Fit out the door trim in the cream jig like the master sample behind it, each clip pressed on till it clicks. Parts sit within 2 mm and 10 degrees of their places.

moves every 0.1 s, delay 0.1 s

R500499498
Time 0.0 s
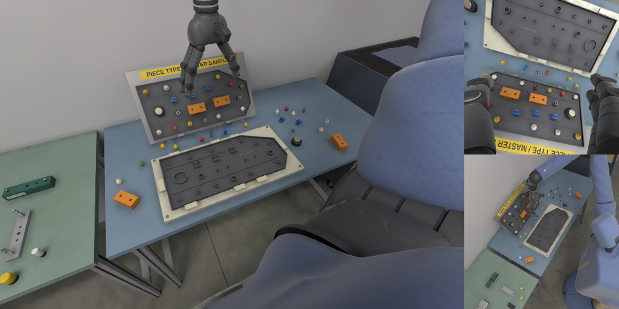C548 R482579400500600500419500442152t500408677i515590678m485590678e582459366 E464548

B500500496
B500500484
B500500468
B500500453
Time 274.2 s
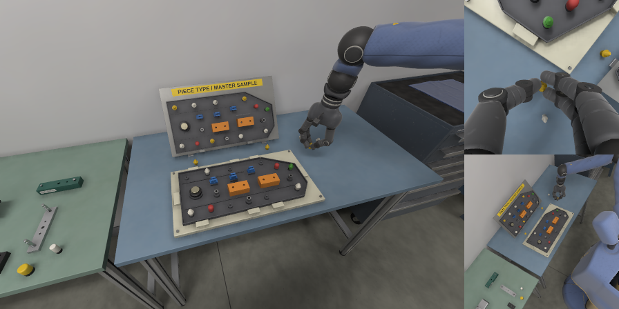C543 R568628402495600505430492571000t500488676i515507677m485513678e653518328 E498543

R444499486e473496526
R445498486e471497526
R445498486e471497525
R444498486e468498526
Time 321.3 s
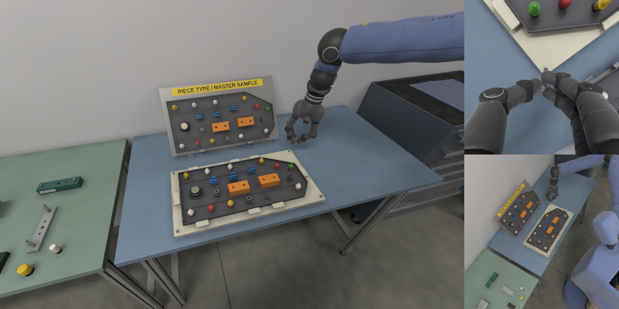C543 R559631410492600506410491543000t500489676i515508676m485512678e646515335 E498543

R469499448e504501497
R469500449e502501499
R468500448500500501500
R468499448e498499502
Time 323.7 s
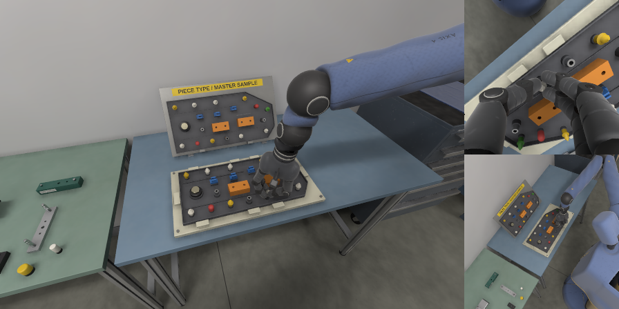C543 R526637353490599507410488543000t500489676i515508676m485512678e635514344 E498543

R499502499
R499503499
R499503499
hold
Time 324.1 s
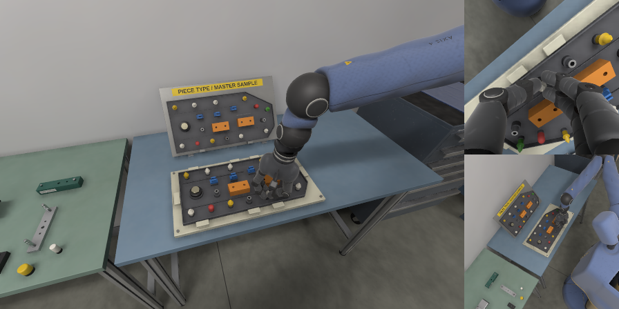C543 R526639353490599507410488543000t500489676i515508676m485512678e635515345 E498543

hold
hold
R499502499
R499505500
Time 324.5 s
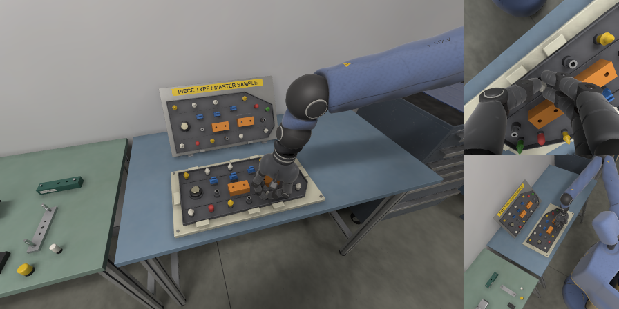C543 R526639353490599507410488543000t500489676i515508676m485512678e635516345 E498543

R499507499
R499509499e502506501
R499510500
R499510500
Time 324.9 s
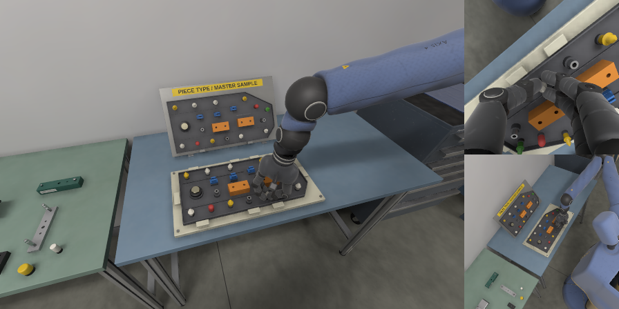C543 R526640353490599507410488542000t500490675i515508676m485512678e635516346 E498543

R499510500
R499510500
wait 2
R499505500t500501500m500497500
R499501500t500500501m500499500
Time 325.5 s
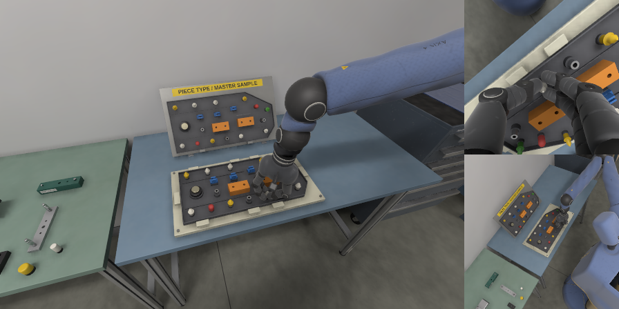C543 R526640353490599508410488542000t500490675i515508676m485513678e635516346 E498543

R499500500t500499500i500502500m500501500
R499499499t500497500i500503500m500503500
R499496499t500496500i500505500m500504500
R499492499t500492501i500508501m500507500
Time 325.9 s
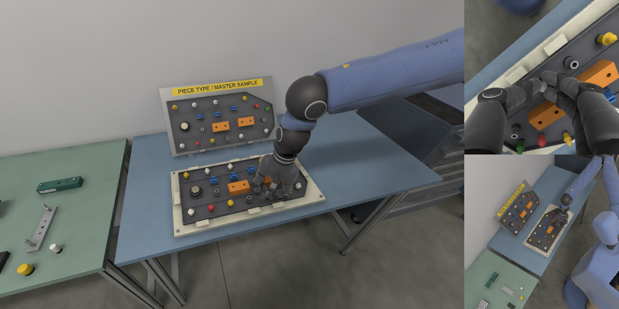C543 R526639353490599507410488543003t500487675i515511676m485516678e635515345 E498543

R499488499t500491501i500508501m500505500
R499484498i500506501m500502500
R498473499t500491500i500509501m500506500e504483490
R498463499499500499500t500494500e503474487
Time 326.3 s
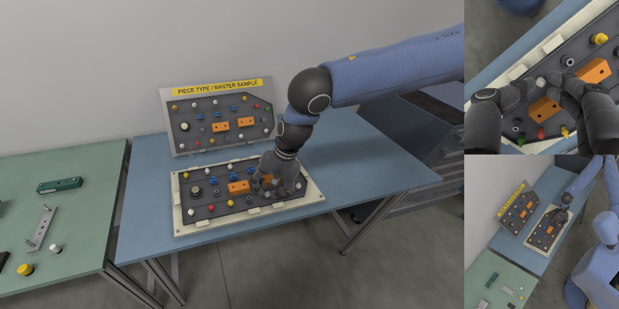C543 R526633353490599507410488543020t500478676i515519677m485521678e636511342 E498543

R498456499498500498500
R498454499498500497500i500503500
R499458498498500497500
R499466496498500497500e496478490
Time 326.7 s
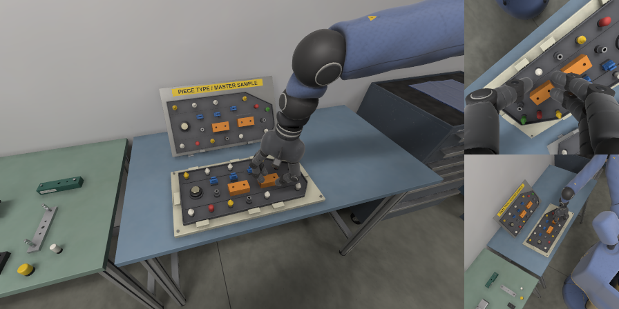C543 R526615353493600505410492543029t500474676i515525678m485525678e635499337 E498543

R502476489497500497500t500499500e497482491
R503485481497500497500
R504494478498500497500
R503502480498500497500
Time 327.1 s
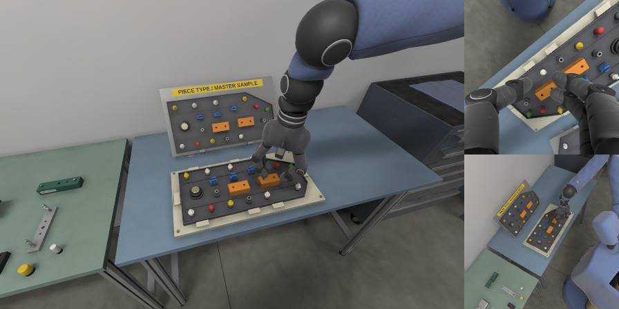C543 R527609347497600502410497543030t500473676i515526678m485525678e634493335 E498543

R501506487498500497500
R500507494
R499504498
hold
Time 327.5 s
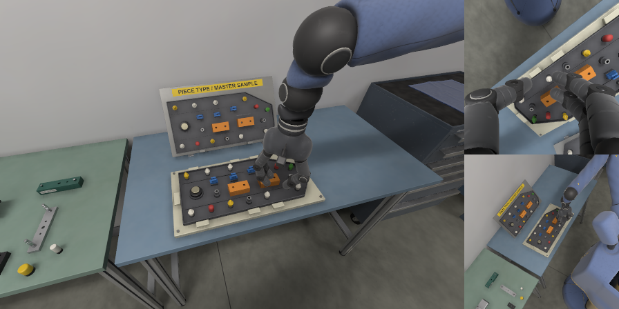C543 R528611343500600500410500543030t500473676i515526678m485525678e632493336 E498543

hold
hold
hold
hold
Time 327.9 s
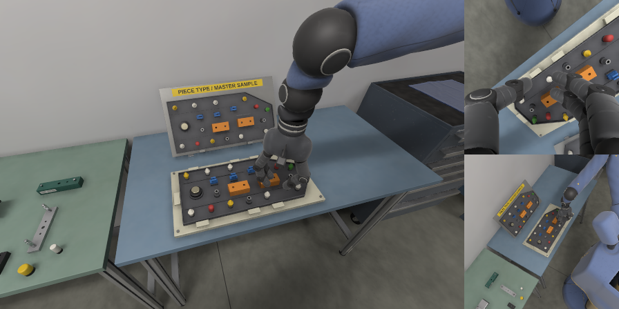C543 R528611343500600500410500543030t500473676i515526678m485525678e632493336 E498543

hold
hold
hold
hold
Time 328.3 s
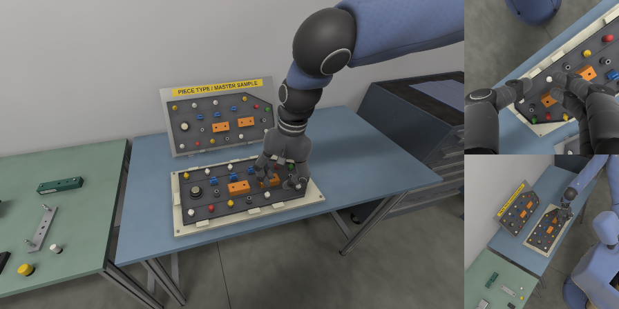C543 R528611343500600500410500543030t500473676i515526678m485525678e632493336 E498543

hold
hold
hold
hold
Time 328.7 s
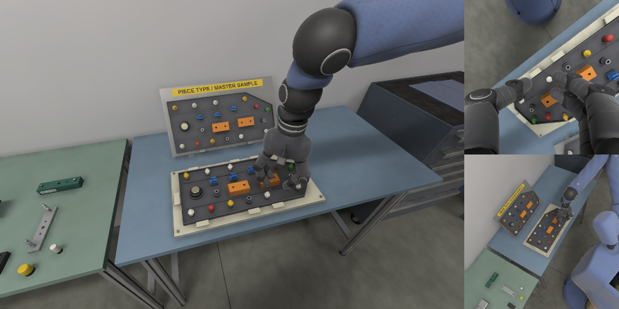C543 R528611343500600500410500543030t500473676i515526678m485525678e632493336 E498543

done
